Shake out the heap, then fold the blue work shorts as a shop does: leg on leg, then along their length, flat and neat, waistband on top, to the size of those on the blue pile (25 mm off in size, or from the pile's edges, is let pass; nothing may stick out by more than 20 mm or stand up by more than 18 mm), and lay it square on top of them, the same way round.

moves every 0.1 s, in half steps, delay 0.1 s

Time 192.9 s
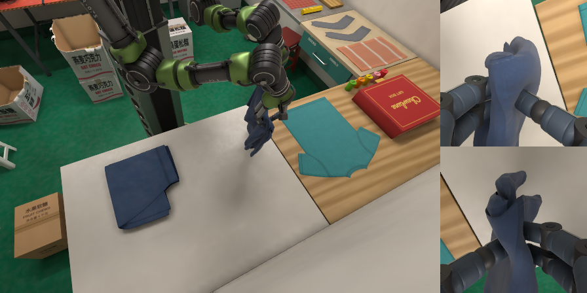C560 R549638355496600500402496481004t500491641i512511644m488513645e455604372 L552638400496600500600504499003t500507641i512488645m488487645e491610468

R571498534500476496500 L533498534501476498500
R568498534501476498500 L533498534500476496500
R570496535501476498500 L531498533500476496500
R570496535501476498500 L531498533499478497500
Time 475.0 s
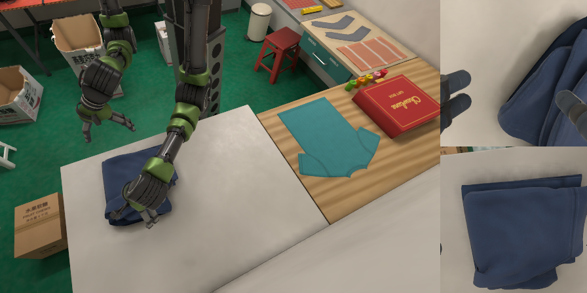C560 R412656349500600500591500541126t500425646i512574647m488574647e411627437 L443682285493597478420508560076t500547645i512454647m488454647e484628370

L482492484514460497500
L481492486514460497500t500501500i500498500m500498500
L482492487514460499500
L484492488516462500500t500502500
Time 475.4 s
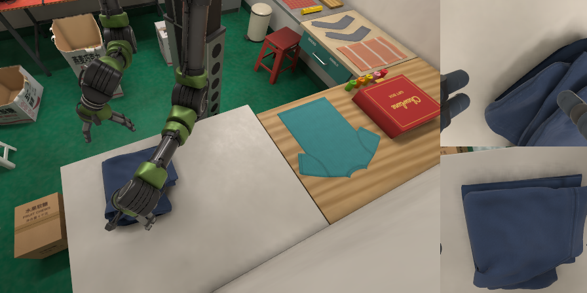C560 R412656349500600500591500541126t500425646i512574647m488574647e411627437 L440681282499599486409505540079t500548645i512452647m488452647e482626365

L484494488516462500500
L486498489518462501500t500502500i500498500m500498500
L486498489517462503500
L486498489517462503500t500502500
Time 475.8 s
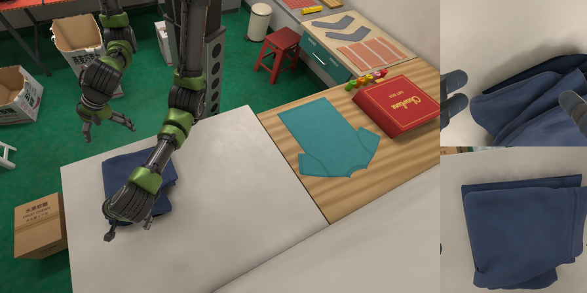C560 R412656349500600500591500541126t500425646i512574647m488574647e411627437 L438680280500600496402501519082t500550645i512451647m488451647e481625361

L486498489517462503500
L486498489517462503500t500502500i500498500m500498500
L487498490517462503500
L487496490518462501500
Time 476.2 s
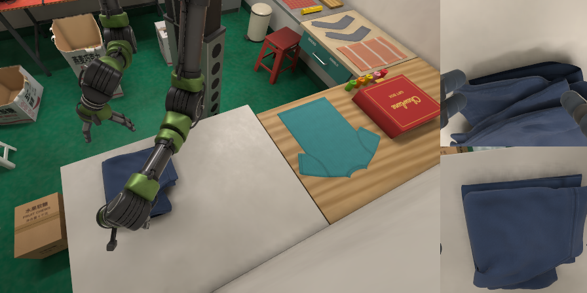C560 R412656349500600500591500541126t500425646i512574647m488574647e411627437 L436680278498600506400498497085t500552645i512449647m488449647e480623357

L486496489518462501500t500501500
L486498489518464501500t500501500i500499500m500499500
L487498490515466502500
L489498491515468502500t500501500i500498500m500498500
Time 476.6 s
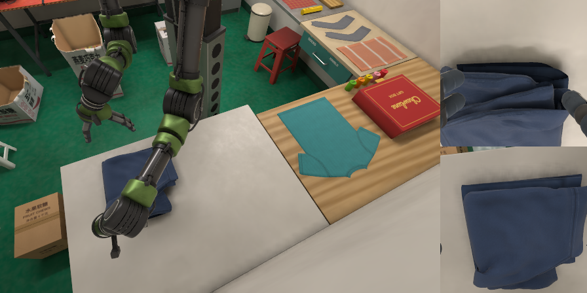C560 R412656349500600500591500541126t500425646i512574647m488574647e411627437 L433680276495599516403499475087t500553645i512448647m488448647e479621354

L492498493511474502500t500501500
L493498496508480502500
L496498500504488500500
hold
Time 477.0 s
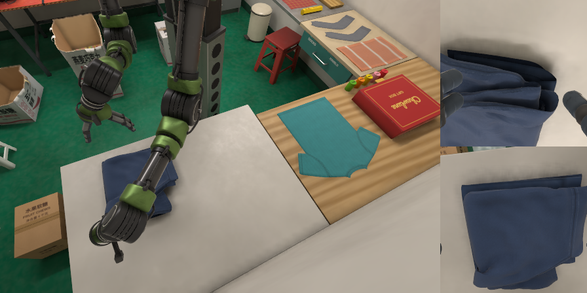C560 R412656349500600500591500541126t500425646i512574647m488574647e411627437 L432680274491597522408500461089t500554645i512447647m488447647e478620352

L499498502500498500500
L501498503
hold
hold
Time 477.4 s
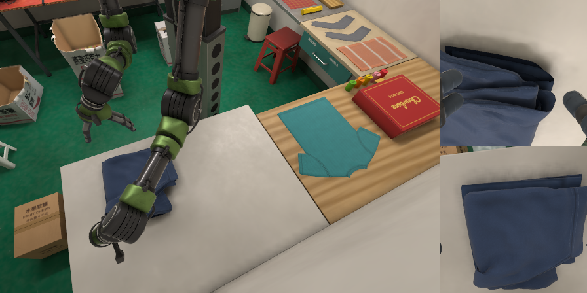C560 R412656349500600500591500541126t500425646i512574647m488574647e411627437 L432680274490597522409500459090t500554645i512447647m488447647e478620352

R498498503 L494500506t500498500i500501500m500501500
R497498505 L489500507501500498500t500493500i500504500m500504500
R493498508 L480502514500500496500t500498500i500501500m500501500
R490498508 L475504515t500490500i500507500m500507500
R488498509 L467506520500500496500t500499500i500502500m500502500
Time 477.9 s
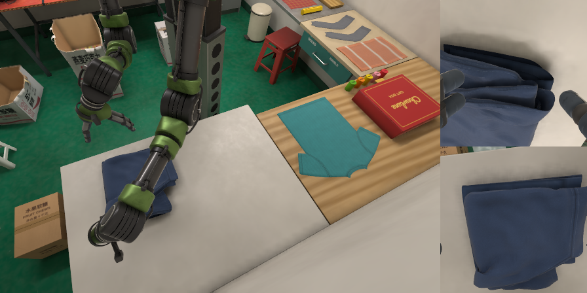C560 R411656350500600500591500541126t500425646i512574647m488574647e411627438 L430681275491597522409501459083t500550645i512449647m488449647e477620352

R488496509 L464508520500500496500t500494500i500503500m500504500
R488496509 L460506523500500493500t500486499i500511500m500511500
R488498509 L461506521t500498500i500504500m500504500
R488498509 L459506522500500493500t500501500i500504500m500503500
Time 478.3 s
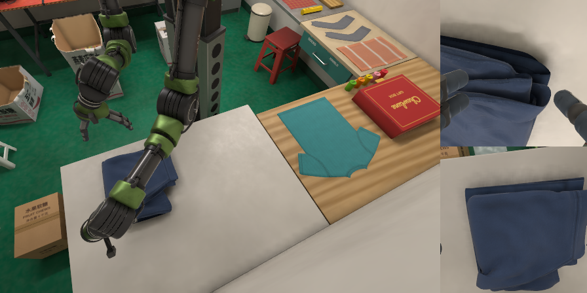C560 R409656351500600500591500541126t500425646i512574647m488574647e410628439 L424682278494597523409504459066t500539645i512456647m488457647e474620353

R488498509 L460508523t500503500i500502499m500502499
R487498511 L460508523501500494500i500502500m500502500
R487498511 L461508521501500494500t500497500i500504500m500504500
R487498511 L461508521500500493500t500496500
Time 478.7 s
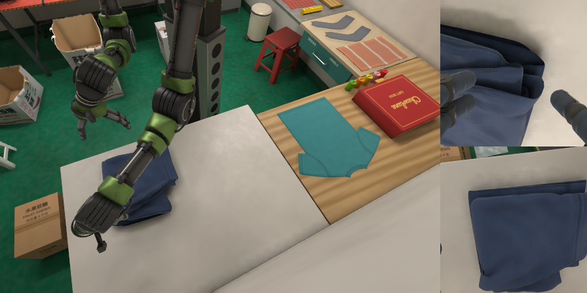C560 R407656352500600500591500541126t500425646i512574647m488574647e409628440 L417684281498597523409508459065t500542645i512459647m488459647e471620353

R488496509 L461510521499500495500t500490499i500507499m500507499
R488496509 L467516524500500493500t500498500i500502500m500502500
R489496510 L473522526500500493500t500491499i500507499m500508499
R489498510 L477526526499502490500t500501500i500501500m500501500
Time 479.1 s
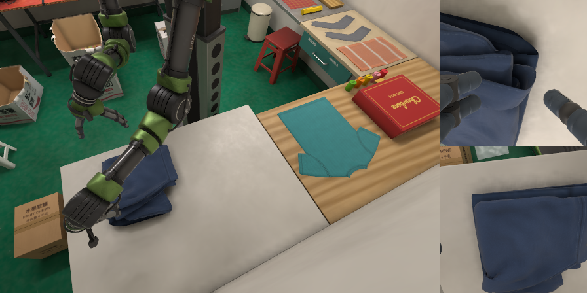C560 R405656353500600500591500541126t500425646i512574647m488574647e409628441 L411686284502597523409512459054t500535645i512464646m488464646e468619354

R488498509 L480530525498502492500t500500501
R487498511 L481530524498500492500i500500501m500499501
R487498511 L484532523500500493500
R488498509 L488532516
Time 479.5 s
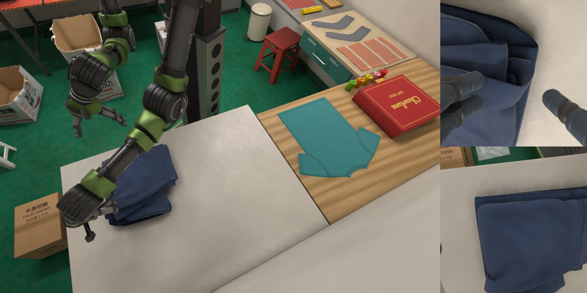C560 R403655354500600500591500541126t500425646i512574647m488574647e408629443 L407691288507597523410516460052t500535646i512465647m488465647e465619354

R490498508 L493532512m500501500
R491498506 L498528508
R494498506 L500520504
L500512504
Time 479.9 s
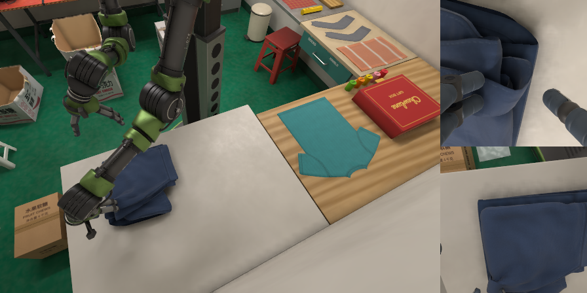C560 R401655355500600500591500541126t500425646i512574647m488574647e408629443 L406697290509597523410518460052t500535646i512466647m488466647e464618354

hold
hold
hold
hold
Lt500498500i500501500m500501500
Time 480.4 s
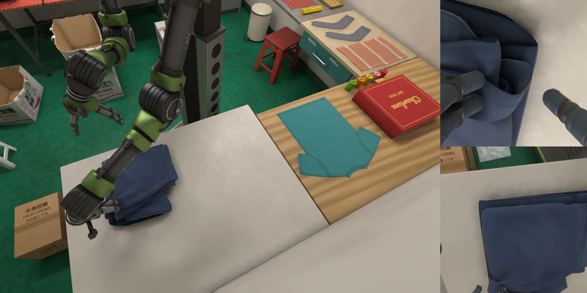C560 R400655355500600500591500541126t500425646i512574647m488574647e408629443 L406698290509597523410517460052t500535646i512466647m488466647e464618354

Lt500494499i500504499m500504499
Lt500496500i500505500m500505500
Lt500493498i500506499m500506499
Lt500499500i500501500m500501500
L502498501i500501500m500501500
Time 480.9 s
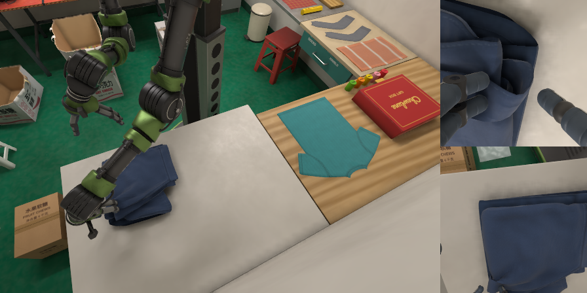C560 R400655355500600500591500541126t500425646i512574647m488574647e408629443 L406698290509597523410517460042t500530645i512471647m488470646e464618354

Lt500501500
Lt500495499i500504499m500504499
L501498503t500499500i500501500m500501500
Lt500494499i500505499m500505499
Lt500499501i500503501m500504501
Lt500495499i500504499m500504499
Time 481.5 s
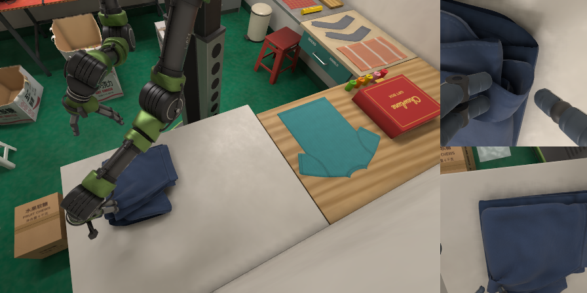C560 R400655355500600500591500541126t500425646i512574647m488574647e408629443 L406698290509597523410517460035t500526645i512474646m488473646e464618354

L501498503t500501501i500500501m500500501
Li500501500m500501500
Lt500501501i500499501m500500501
Lt500494499i500505499m500505499
Lt500498500i500503500m500503500
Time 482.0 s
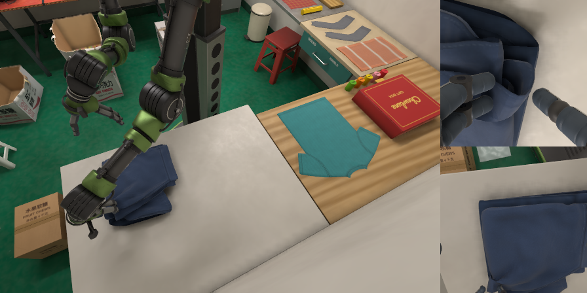C560 R400655355500600500591500541126t500425646i512574647m488574647e408629443 L406698290509597523410517460032t500524645i512476647m488475647e464618354

Lt500493498i500506499m500505499
L501498503t500500501i500500501m500500501
Lt500497500i500502500m500502500
L502498504t500491497i500508498m500508498
Lt500484494i500513496m500513496
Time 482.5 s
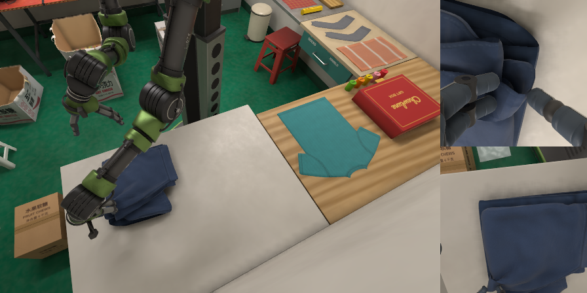C560 R400655355500600500591500541126t500425646i512574647m488574647e408629443 L406698290509597523410517460024t500520645i512479647m488478647e464618354

Lt500483493i500514495m500514495
Lt500489496i500510497m500510497
Lt500493498i500507498m500507498
Lt500497500i500504500m500505500
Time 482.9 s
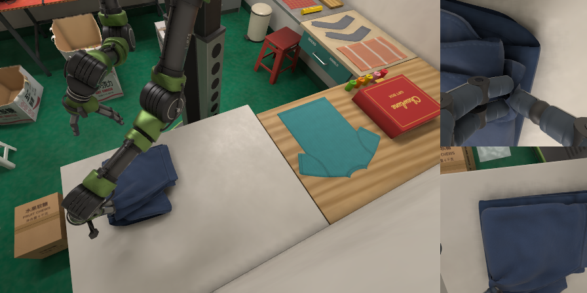C560 R400655355500600500591500541126t500425646i512574647m488574647e408629443 L407698290509597523410517460000t500505640i512492643m488490643e464618354

Lt500493498i500507498m500508498
hold
Lt500488494i500511495m500512495
L502498504t500488494
Lt500484491i500515493m500516493
Lt500482489i500516492m500517492
Lt500482489i500516492m500518492
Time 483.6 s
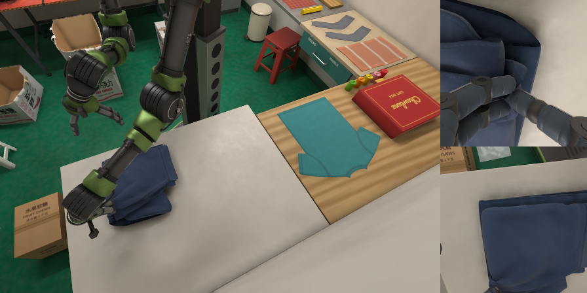C560 R400655355500600500591500541126t500425646i512574647m488574647e408629443 L407698290509597523410517460000t500504640i512494643m488492644e465618354

Li500516492
Lt500481489
Lm500518491
Li500516492
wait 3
L502498501
hold
L501498498
L502498497
L502498492
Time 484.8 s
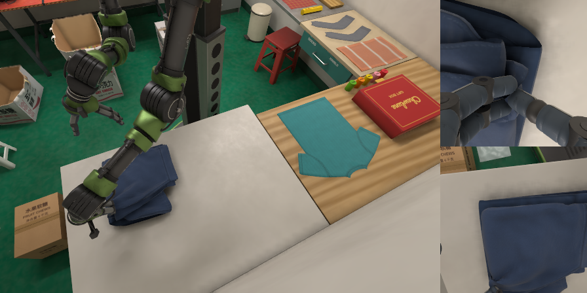C560 R400655355500600500591500541126t500425646i512574647m488574647e408629443 L407698290509597523410517460000t500504641i512494643m488492644e465618354

L503498490
L502498489
L503500490
L503500490
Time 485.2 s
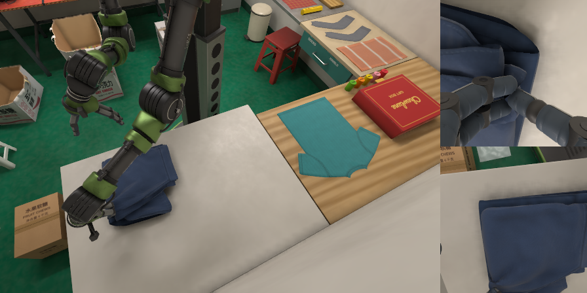C560 R400655355500600500591500541126t500425646i512574647m488574647e408629443 L408698288508597523410517460000t500504641i512494643m488492644e464617352

L505500489
L505500489
L505500489
L503500490
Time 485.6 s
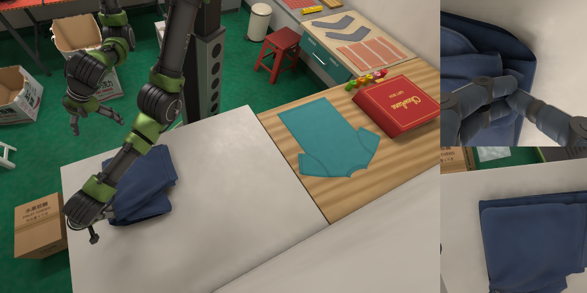C560 R400655355500600500591500541126t500425646i512574647m488574647e408629443 L408699286509597523410517460000t500504641i512494643m488492644e464616350

L502498492i500517492
hold
hold
L500498500
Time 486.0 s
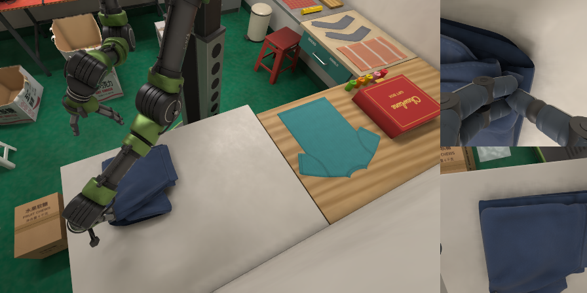C560 R400655355500600500591500541126t500425646i512574647m488574647e408629443 L409699285509597523410517460000t500504641i512495644m488492644e463615349

hold
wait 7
L500500500
L501502498
L499504497
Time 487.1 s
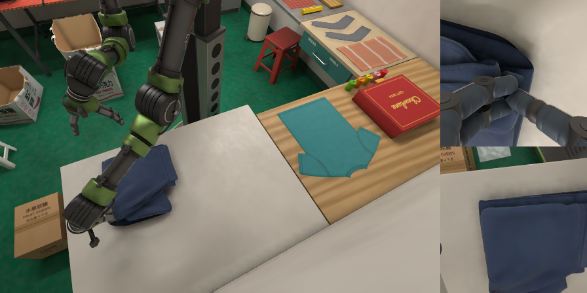C560 R400655355500600500591500541126t500425646i512574647m488574647e408629443 L409699284509597523410517460000t500504641i512495644m488492644e463615348

L500506496
L500506496
L500506496
L500506496
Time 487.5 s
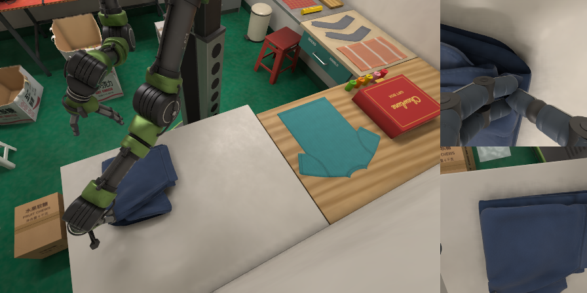C560 R400655355500600500591500541126t500425646i512574647m488574647e408629443 L409701283509597523410517460000t500504641i512495644m488492644e462613347

L499506495
L500506496
L500504496t500481488
hold
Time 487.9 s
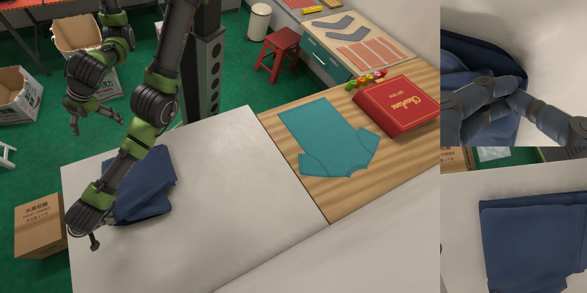C560 R400655355500600500591500541126t500425646i512574647m488574647e408629443 L409702282509597523410518460000t500504641i512495644m488492644e461612345

L501500498
hold
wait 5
L497498501t500483490i500515493m500517492
Lt500485492i500512494m500515493
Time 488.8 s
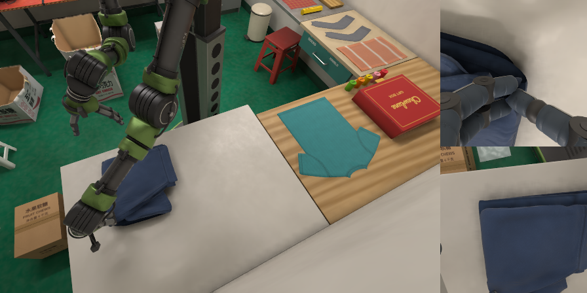C560 R400655355500600500591500541126t500425646i512574647m488574647e408629443 L409702282509597523410517460000t500504641i512495644m488492644e461611344

L495498501t500491496i500508497m500510496
L495498501t500503502i500497501m500500499
L495498501t500512504i500491502m500494501
L496498500t500513504i500490502m500493502
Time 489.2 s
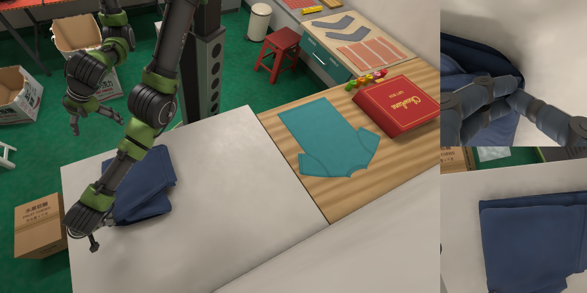C560 R400655355500600500591500541126t500425646i512574647m488574647e408629443 L408702281509597523410517460000t500505642i512492645m488491645e460610343

L495498501t500515503i500489501m500489502
L495498501t500507501i500494501m500494501
L495498501t500506500i500494500m500494500
L496498500t500504500i500496500m500496500
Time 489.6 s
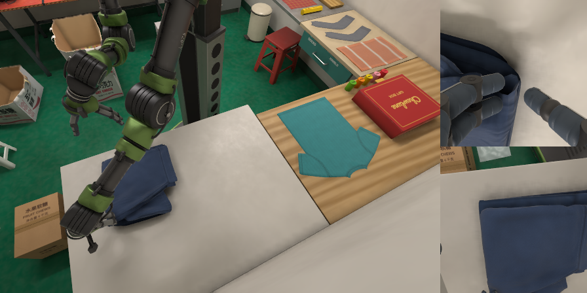C560 R400655355500600500591500541126t500425646i512574647m488574647e408629443 L407702281509597523410517460020t500520645i512482646m488482647e459609342

L496498500t500505500i500495500m500495500
L496498500i500496500m500496500
L496498502t500504500i500495500m500495500
L496496502t500504500i500496500m500496500
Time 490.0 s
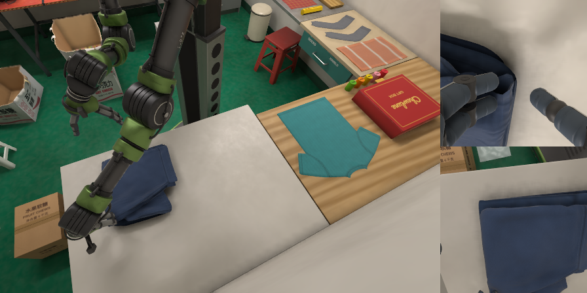C560 R400655355500600500591500541126t500425646i512574647m488574647e408629443 L406702280509597523410517460030t500524645i512477646m488477646e458608341

L497490501t500504500i500496500m500496500
L498482499t500504500i500496500m500496500
L499472497t500504500i500495500m500495500
L500466496t500504500
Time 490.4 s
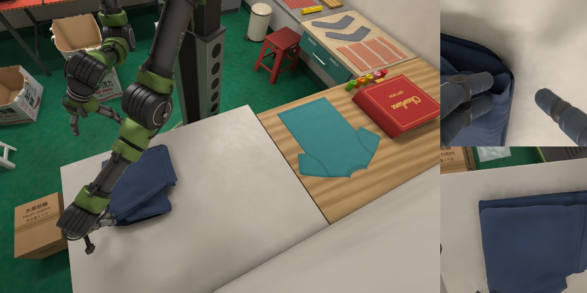C560 R400655355500600500591500541126t500425646i512574647m488574647e408629443 L405701280509597523410517460039t500529645i512472647m488473646e459609342

L506460494t500505500i500494500m500494500
L511460493501500503500i500496500m500496500
L523464493501500505500t500506500i500494500m500494500
L535472493502500508500t500504500i500496500m500496500
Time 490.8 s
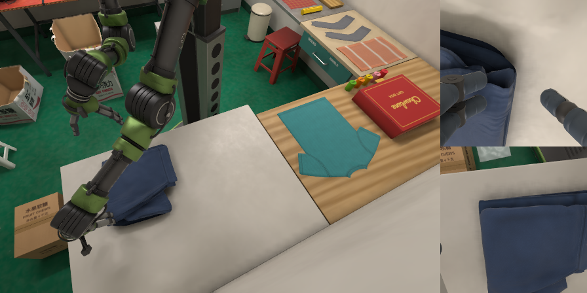C560 R400655355500600500591500541126t500425646i512574647m488574647e408629443 L406695278508597523410517460049t500534645i512467647m488467646e461611344

L546478493502500508500t500506500i500494500m500493500
L549478492502500508500t500504500i500496500m500496500
L548480494504498509500t500507500i500493500m500493500
L546480493504500509500t500504500i500496500m500496500
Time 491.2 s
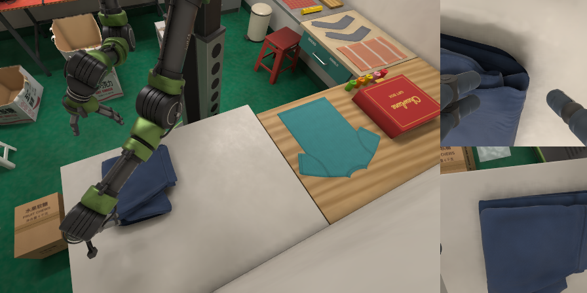C560 R401655355500600500591500541126t500425646i512574647m488574647e408629443 L413691277503597524409513460061t500540645i512462647m488461646e467614346

L548480494504500509500t500506500i500493500m500493500
L546480493501500510500t500503500i500496500m500496500
L549480492501500510500t500507500i500493500m500493500
L548480494503498511500t500504500i500496500m500496500
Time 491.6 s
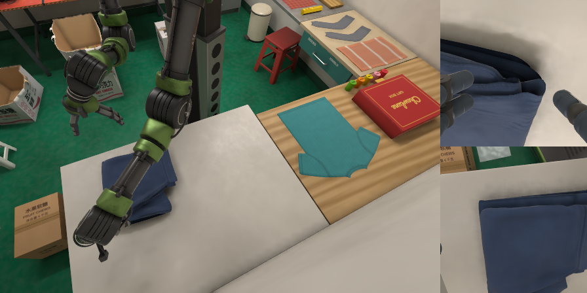C560 R400655355500600500591500541126t500425646i512574647m488574647e408629443 L421688275497597525409508460073t500545645i512455647m488455647e472617347

L549478492504500509500t500507500i500493500m500493500
L548480494504500509500t500504500i500496500m500496500
L544480494502500508500t500506500i500494500m500494500
L540484496502500508500
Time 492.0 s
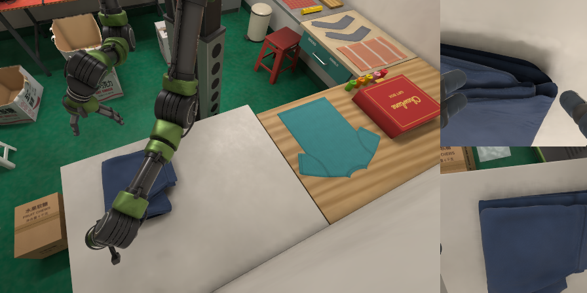C560 R401655355500600500591500541126t500425646i512574647m488574647e408629443 L429685274491596527409503460085t500552646i512449647m488449647e477618348

L531484495t500504500i500496500m500496500
L525488497502500504500
L514492499
hold
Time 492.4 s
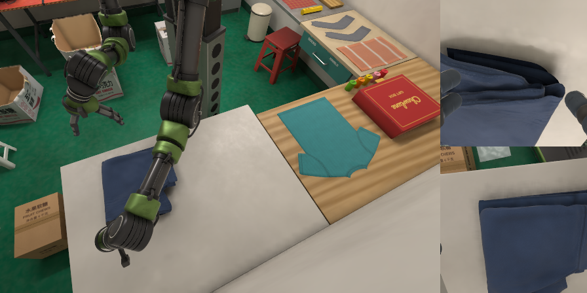C560 R401655355500600500591500541126t500425646i512574647m488574647e408629443 L434683273488595528409500460094t500556646i512445647m488445647e479618348

hold
hold
R503508502t500501500i500499500m500499500
R508518498t500505502i500496502m500496502
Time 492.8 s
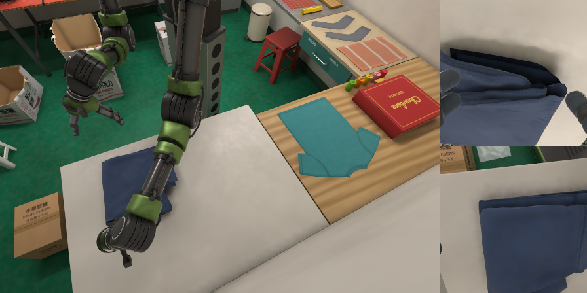C560 R401655355500600500591500541126t500425646i512574647m488574647e408629443 L435683273488595528409500460094t500556646i512445647m488445647e479618348

R515534495t500503500i500497500m500497500
R521544492t500506502i500496501m500495501
R525556490t500515504i500488503m500488503
R528562489500502500500t500502499i500497499m500497499
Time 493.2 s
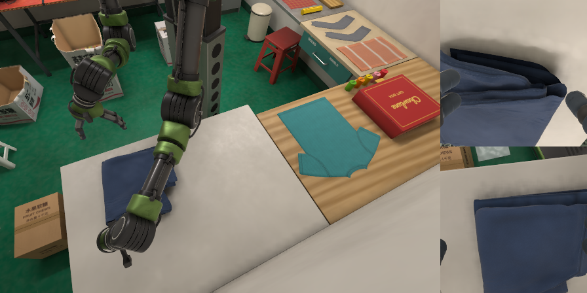C560 R404662353500600500591500541118t500433648i512568648m488568648e408629444 L435683273488595528409500460094t500556646i512445647m488445647e479618348

R531566488
R531568488t500496497i500502498m500502498
R531568488t500501499i500499499m500498499
R531568488t500503499i500497499
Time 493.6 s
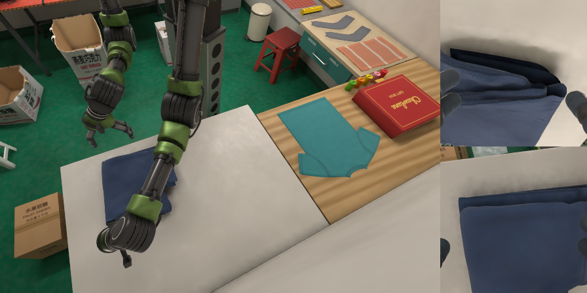C560 R409674351499600500591500540115t500433646i512566647m488565647e409629442 L435683273488595528409500460094t500556646i512445647m488445647e479618348

R531568488498502499500t500503499i500497499m500496499
R531568488t500507500i500496500m500496500
R529568487t500505500i500495500m500496500
R529564487t500505500i500495500m500495500
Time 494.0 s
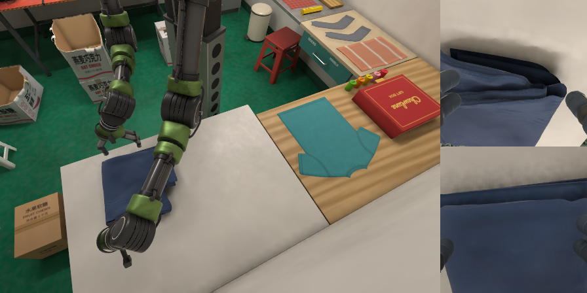C560 R414686348500600500592500540104t500440646i512561647m488560647e411628440 L435683273488595528409500460094t500556646i512445647m488445647e479618348

R524556491t500504500i500495500m500495500
R516544493t500504500i500495500m500495500
R509534496t500507501i500494501m500495501
R507530497t500503500i500497500m500497500
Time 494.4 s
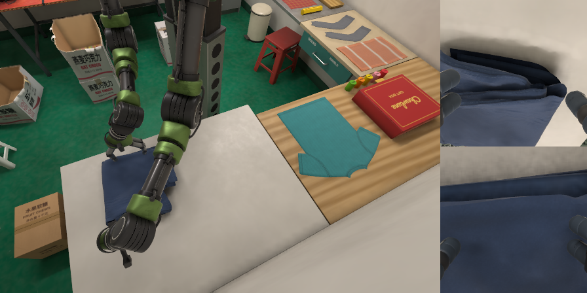C560 R417694347500600500592500540093t500445646i512555647m488555647e412627437 L435683273488595528409500460094t500556646i512445647m488445647e479618348

R505530499t500504500i500497500m500497500
R507530497t500509500i500493500m500493500
R505526499t500499500i500500499m500501500
R503520499i500502500m500502500
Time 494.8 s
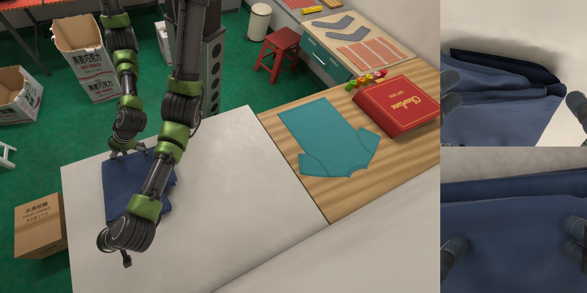C560 R418699346500600500592500540081t500451646i512550647m488550647e413626435 L435683273488595528409500460094t500556646i512445647m488445647e479618348

R501516503
R499514502i500502500
R499512502
R499510502
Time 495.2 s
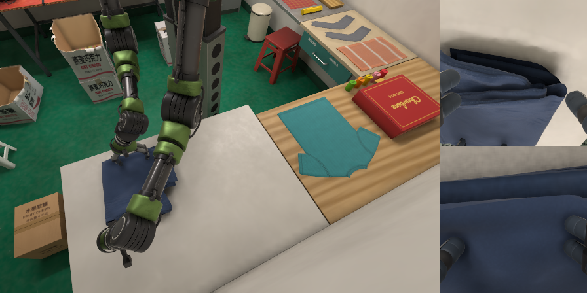C560 R418702346500600500592500540089t500447646i512553647m488553647e413626434 L435683273488595528409500460094t500556646i512445647m488445647e479618348

R500508504t500499499
R500508504
hold
hold
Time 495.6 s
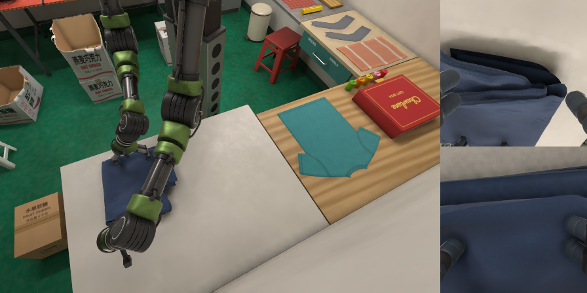C560 R418703346500600499592501540089t500446645i512553647m488553647e413626434 L435683273488595528409500460094t500556646i512445647m488445647e479618348

Rt500498500
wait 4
Rm500501499
hold
Rt500498501
Rm500501500
hold
hold
hold
R498502503
R497502505
R496502507t500498499
R497502510m500500501
